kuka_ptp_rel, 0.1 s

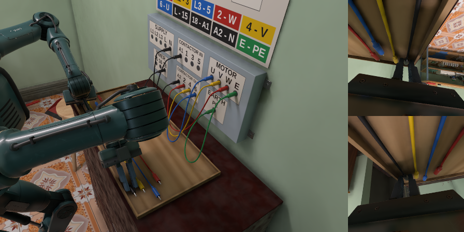R joints 105 19 -129 116 -88 96 2, 347 -214 866, -2 -68 -74, 100 -2 -1, 14. L joints 93 37 -117 125 72 -110 172, 346 264 865, 8 66 -74, -99 13 1, 14. Torso joints 356. Base. Camera 190 -631 1465, 45 64 -62, 84 -54 5

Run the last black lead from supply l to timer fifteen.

; hold
